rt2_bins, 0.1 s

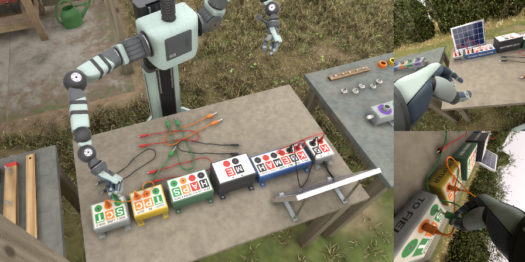R 555 -573 114, 58 -40 -71, 57 82 0, 4, tips 14 28 105, 13 51 106, 6 38 52, -8 36 47. L 346 374 252, 6 -54 -84, -99 -12 0, 14, tips 13 -20 104, 13 -58 105, 6 -37 62, -9 -34 55. Base. Camera 1144 -575 1238, -49 32 -81, 56 83 0

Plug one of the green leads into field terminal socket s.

0 127 128 125 128 128 128 255 128 128 128 128 128 128 128 128 128 128 128 128 128 128 128 128 128 128 211 128 128 128 128 128 128 128 128 128 128 128 128 128 128 128
